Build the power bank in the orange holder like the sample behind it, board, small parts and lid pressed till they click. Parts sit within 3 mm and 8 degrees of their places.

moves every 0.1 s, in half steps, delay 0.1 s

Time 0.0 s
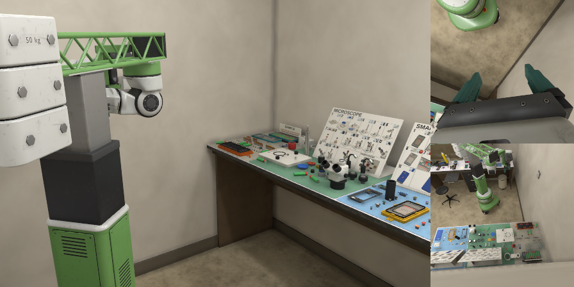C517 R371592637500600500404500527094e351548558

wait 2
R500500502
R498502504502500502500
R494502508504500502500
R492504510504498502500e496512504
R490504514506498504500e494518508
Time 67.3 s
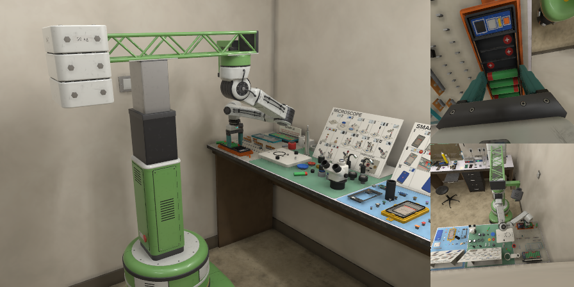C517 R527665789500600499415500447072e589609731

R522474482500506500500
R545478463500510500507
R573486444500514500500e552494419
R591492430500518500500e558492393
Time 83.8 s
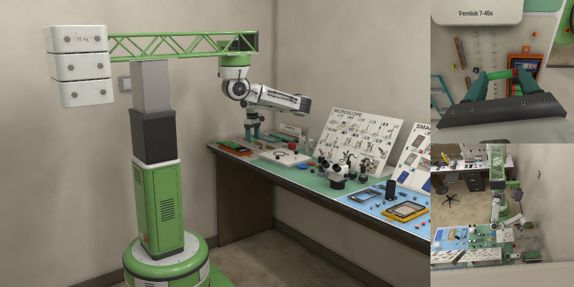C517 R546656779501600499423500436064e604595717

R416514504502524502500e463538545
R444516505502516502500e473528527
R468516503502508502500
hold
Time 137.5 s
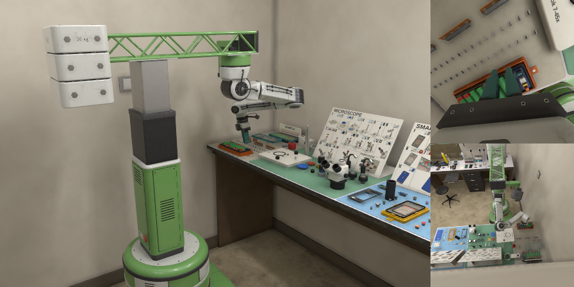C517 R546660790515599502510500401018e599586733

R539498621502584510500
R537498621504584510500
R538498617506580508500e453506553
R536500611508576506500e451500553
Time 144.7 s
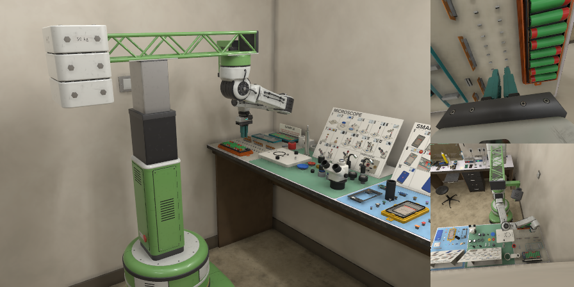C517 R549659813500600500415500447012e592595737

R582508504
R554512503
R530512501e506496494
R512508500
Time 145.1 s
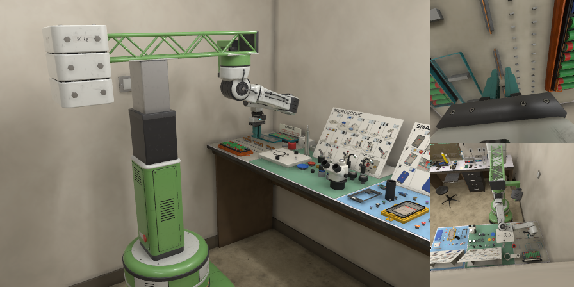C517 R564661813499600500415499447016e595595733

hold
R500500500
hold
R500502500
R500510500
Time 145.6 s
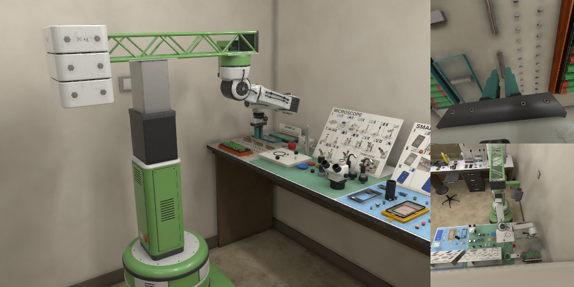C517 R565662813500600500415500448016e595595733

R500520500
R498526500
R498524500
R500518500
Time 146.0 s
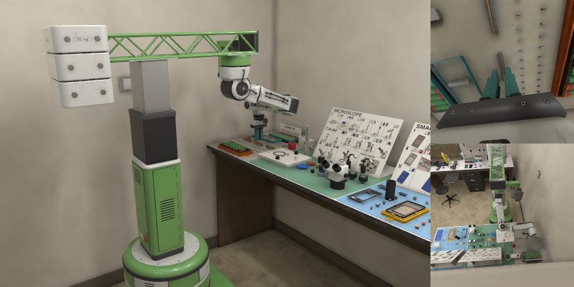C517 R565666813500600500415500448016e594597733

R500510500
R500504500
hold
R500500500500500500484
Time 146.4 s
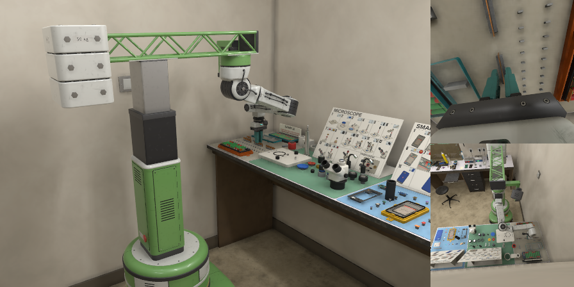C517 R565669813500600500415500448016e594598733

hold
hold
hold
hold
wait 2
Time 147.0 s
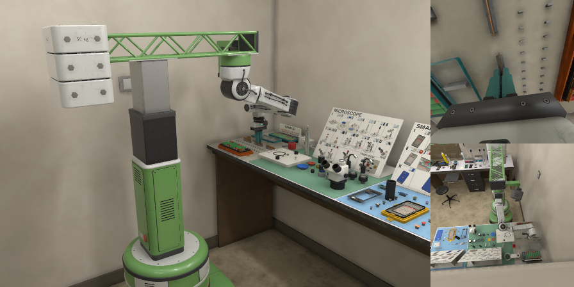C517 R565669813500600500415500447001e594598733

hold
hold
hold
R500488500
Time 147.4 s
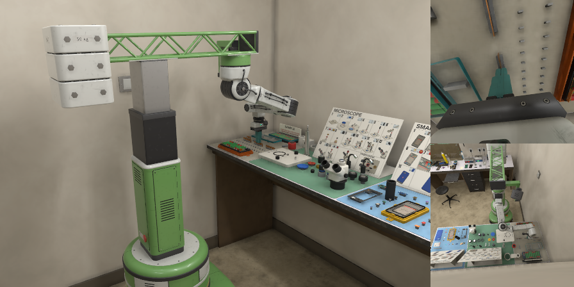C517 R565669813500600500415500447000e594598733

R498476498
R484470492
R468470483
R443472471e504492500
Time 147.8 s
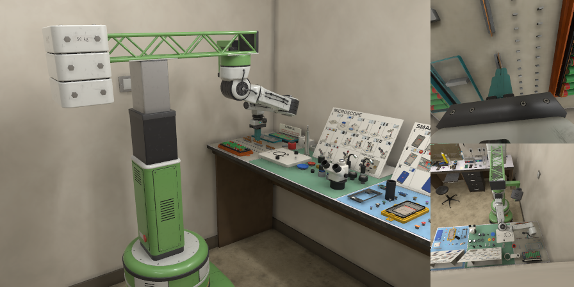C517 R562663812500600500415500447000e595597733

R421474460e500496502
R409476454e494504506
R407480454e490508510
R417488458
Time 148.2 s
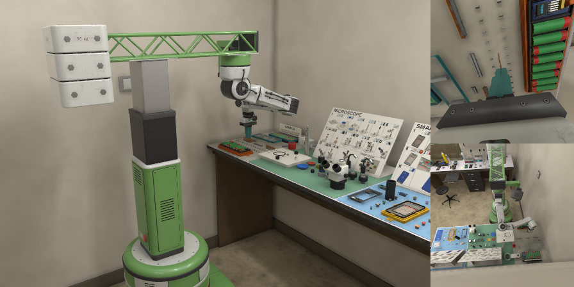C517 R543658803500600500415500448000e594597733

R433494467500498500500
R456502479
R476508490
R490508494
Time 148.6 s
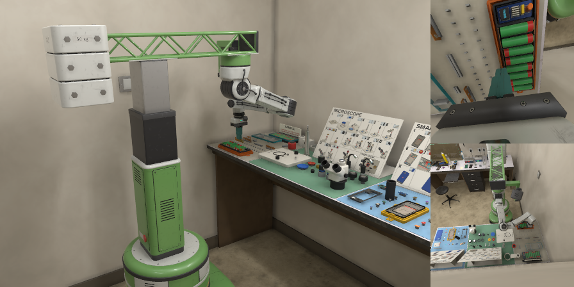C517 R533658798500600500415500447000e592599735

hold
R500500500
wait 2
R500504500
R500510500
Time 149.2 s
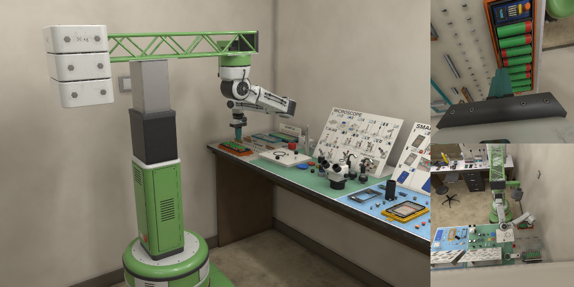C517 R533659798500600500415500447000e592600735

R500512500
R500510500
R498506498
R496504498
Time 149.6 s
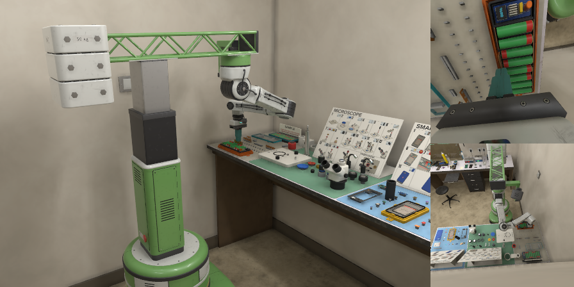C517 R532661798500600500415500447000e591601735

R496508498
R498512498
R500512498
R500510500500500500512
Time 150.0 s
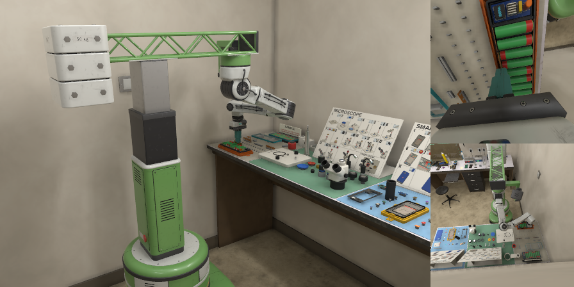C517 R532663797500600500415500447000e591603734

R500506500
hold
R500500500
hold
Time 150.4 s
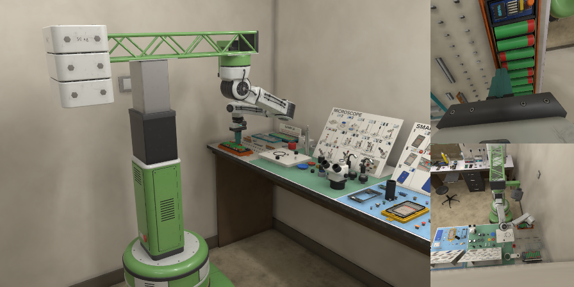C517 R532664797500600500415500447001e591603734

hold
hold
hold
R500488500
R502476504
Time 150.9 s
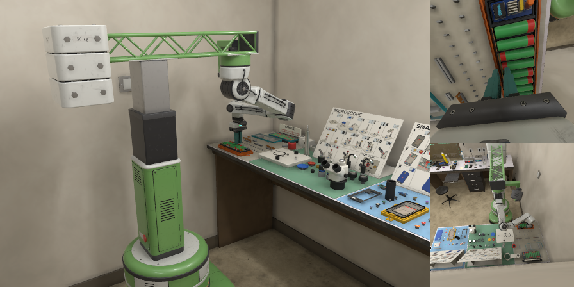C517 R532664797500600500415500447012e591603734

R509474524
R519480548498500500504
R532486579e483470540
R544492601e475466547
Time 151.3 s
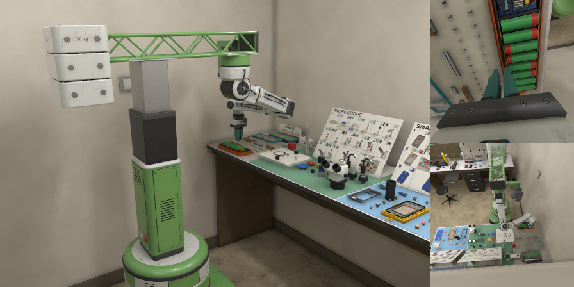C517 R535660805500600499415500447012e589598740

R548496609e465470553
R546498609e457474555
R542504597e455480549
R536508581e455486541
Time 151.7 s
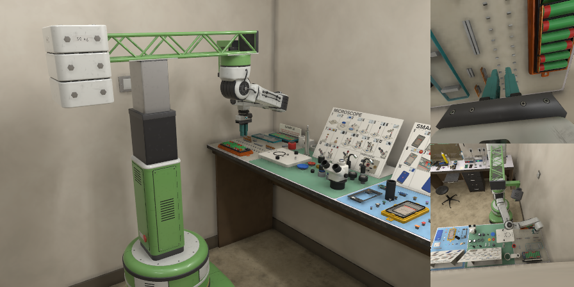C517 R545659827500600499415499447016e580592752

R525512555e465492527
R513514530
R506510514
hold
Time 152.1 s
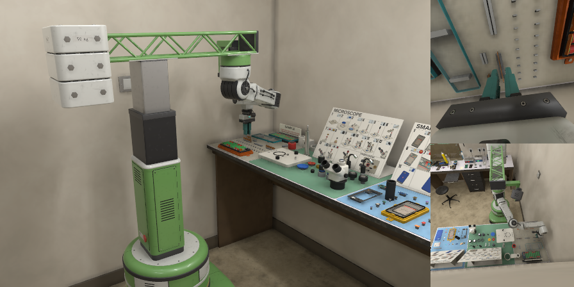C517 R550662837500600499415499447016e574591756

hold
hold
R500510498502502500500
R500522498
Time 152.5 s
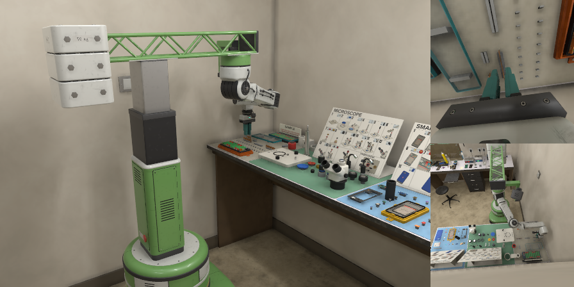C517 R550663838500600500415500447016e574592756

R500528500
R498524500
R500516500
R502510500
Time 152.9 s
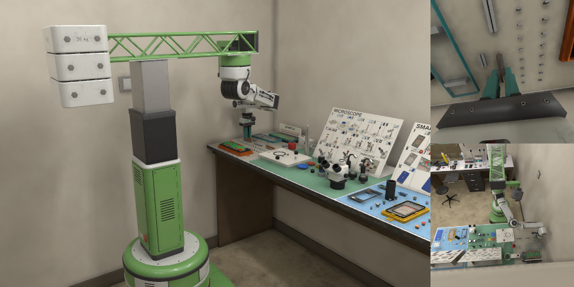C517 R550668838500600500415500448016e573595756

R500506500
hold
hold
R500498500500500500484
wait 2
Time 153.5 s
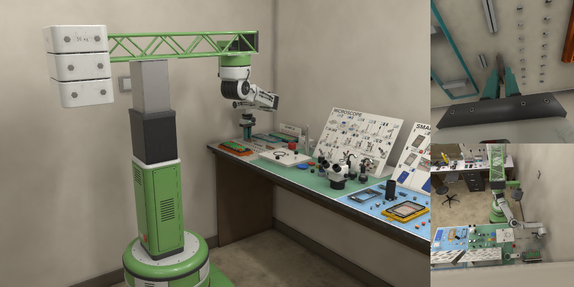C517 R550668838500600500415500448016e573595756

hold
hold
hold
hold
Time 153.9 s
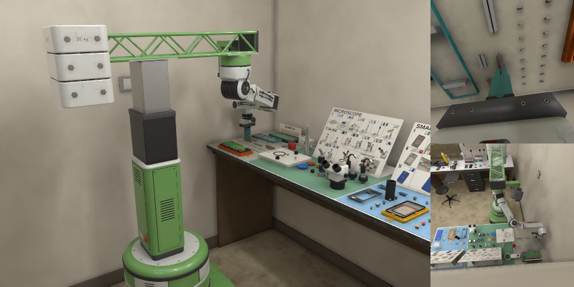C517 R550668838500600500415500448000e573595756

hold
R500488498
R498476496
R484470484
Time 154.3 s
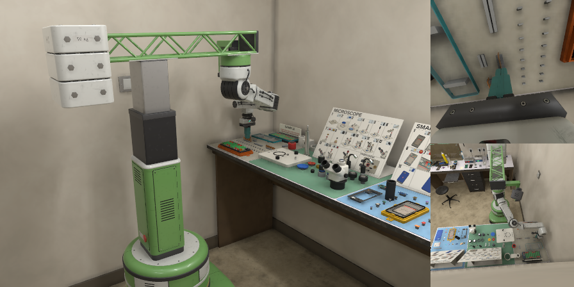C517 R550666837500600500415500448000e574594756

R467472465
R445474443e533500475
R428478424e533504473
R420482414e525514473
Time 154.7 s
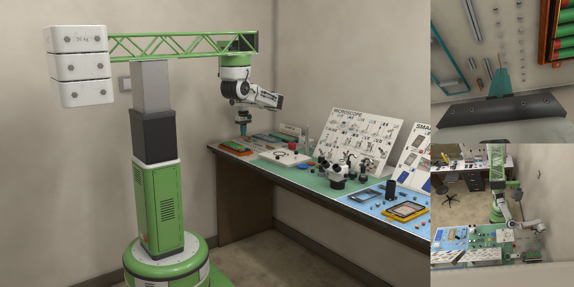C517 R539661826500600501415500448000e580595751

R418484410e516518476
R416486410e508516484
R418488412e500518490
R428492422e496518494
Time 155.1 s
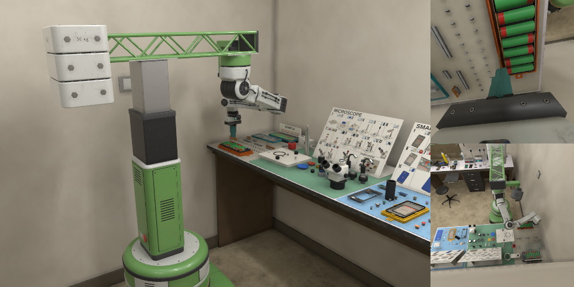C517 R521657808500600501415501448000e582598747

R439498435
R457506455
R475510475
R490506490
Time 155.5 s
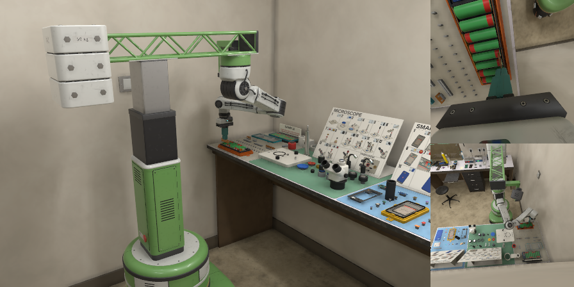C517 R511658798500600500415500448000e580602746

hold
R500500500
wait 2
R500506500
R500510500
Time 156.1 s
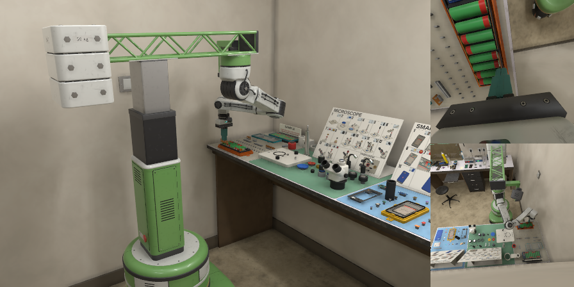C517 R511659797500600500415500448000e580602746

R500512500
R500510500
R502508502
R504504504
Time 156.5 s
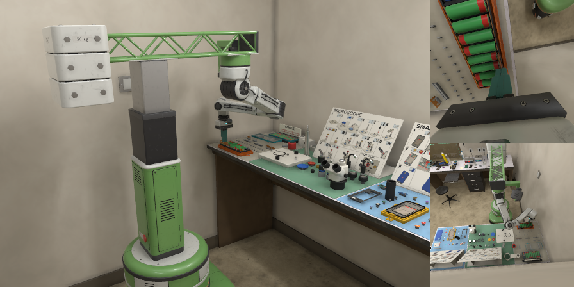C517 R511661797500600500415500448000e580604746

R504508502
R502512500
R500512500
R500510500500500500512
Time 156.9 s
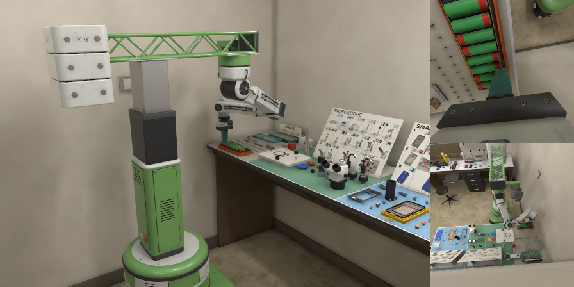C517 R512663798500600500415500447000e580605745

hold
hold
hold
hold
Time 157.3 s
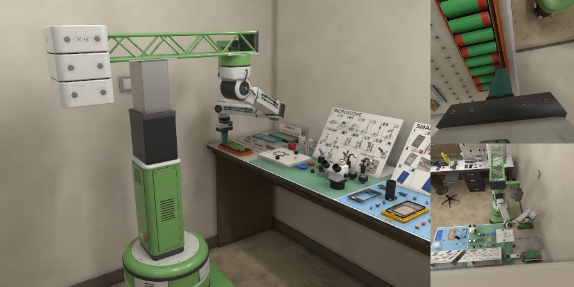C517 R512664798500600500415500447001e580605745

hold
hold
hold
hold
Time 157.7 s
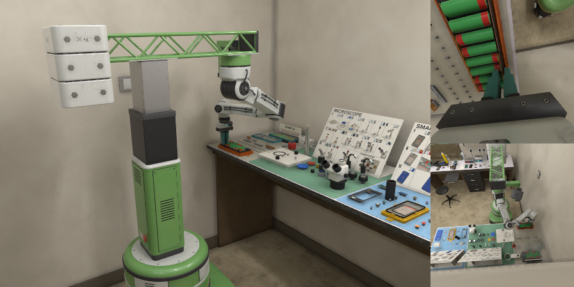C517 R512664798500600500415500447012e580605745

hold
hold
hold
R500490500
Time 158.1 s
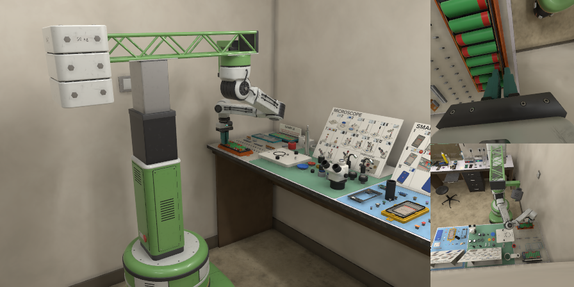C517 R512664798500600500415500447012e580605745

R504478498
R524474497
R550480493500500500504e536480477
R582486490
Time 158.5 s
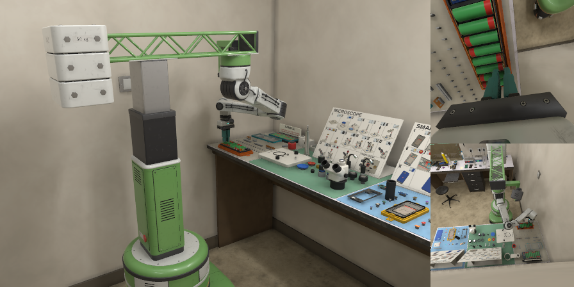C517 R517660797500600500415500448012e584602743

R606492488
R618496486
R620498487e557482429
R618498484e551478431
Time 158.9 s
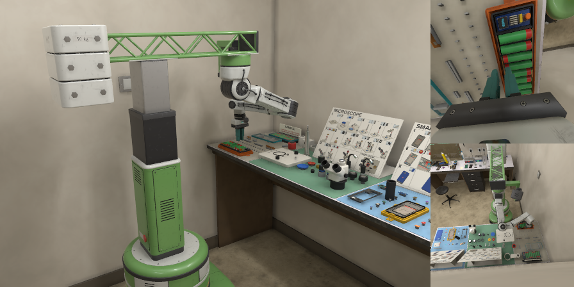C517 R541659794500600500415500447016e597599728

R618500484e545478433
R618500484
R616502486
R602504488
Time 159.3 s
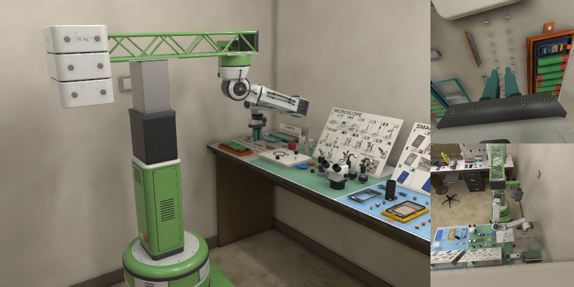C517 R566659791500600500415500447016e605595714

R584508490
R556512493
R532512497
R512508498
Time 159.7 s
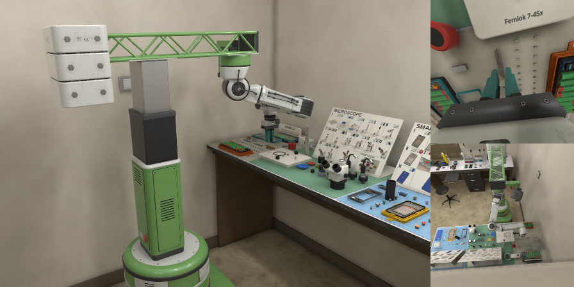C517 R580662789500600500415500447016e607595708

hold
hold
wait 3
R498498502
hold
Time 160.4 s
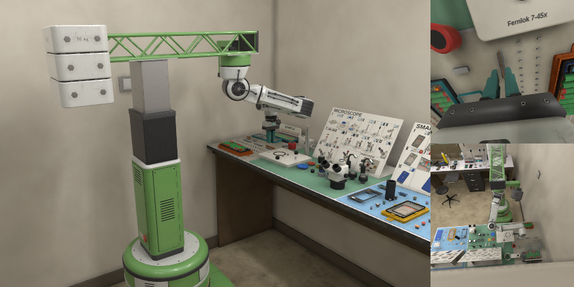C517 R580662789500600500415500447016e607595708

hold
hold
R500512498
R502524498e498504500
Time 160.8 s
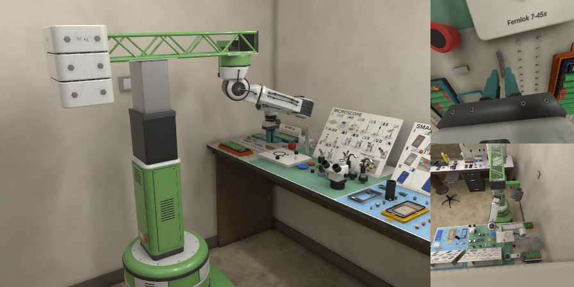C517 R580663789500600500415500447016e607595708

R502526500
R500522500
R498518500
R500512500
